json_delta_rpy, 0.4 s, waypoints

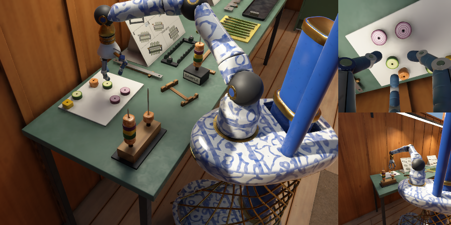R 445 -399 924, -1 1 -100, 100 -7 -1, 51, tips 0 -33 146, 29 17 147, -29 17 146. Base. Camera 518 673 1676, -22 -70 -68, -96 27 3

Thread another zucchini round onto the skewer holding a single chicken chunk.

{"arm": {"position": {"x": 22.8, "y": -59.9, "z": -57.4}, "rotation": {"roll": -1.1, "pitch": -0.2, "yaw": -4.9}, "thumb": {"thumb_x": 0.0, "thumb_y": -0.1, "thumb_z": 0.0}, "index": {"index_x": -0.5, "index_y": -0.6, "index_z": -0.1}, "middle": {"middle_x": -0.2, "middle_y": -0.4, "middle_z": -0.1}}, "base": {"forward": 0.0, "left": -0.1, "turn_left": 0.0}}
